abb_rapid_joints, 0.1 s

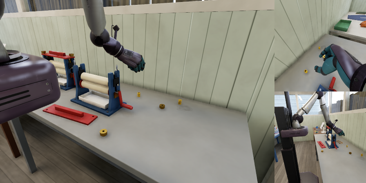R joints -6 46 7 112 64 -43 24, 602 6 212, 60 16 -78, 27 -96 1, 22, tips 15 21 125, 15 73 125, 6 43 74, -10 41 66, -21 39 60. Torso joints 828. Base. Camera -14 -364 397, 79 47 -40, 52 -86 2
MoveAbsJ [-5.5,45.9,7.4,112.2,64.2,-43.5,23.8], vmax, fine, tool0;
g_MoveTo 21.9;
Set_thumb [15.3,21.1,124.5];
Set_index [15.3,72.9,125.3];
Set_middle [5.8,43.2,73.9];
Set_ring [-9.7,40.5,65.5];
Set_little [-21.4,39.1,59.6];
Set_torso [827.9];
Set_base [0.0,0.0,0.0];

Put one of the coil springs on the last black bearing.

MoveAbsJ [1.3,52.3,4.6,106.8,52.7,-37.5,25.7], vmax, fine, tool0;
g_MoveTo 21.5;
Set_thumb [15.2,21.0,124.5];
Set_index [15.3,72.6,125.3];
Set_middle [5.7,43.4,74.1];
Set_ring [-9.7,40.5,65.7];
Set_little [-20.7,38.8,59.6];
Set_base [-0.2,0.0,0.0];
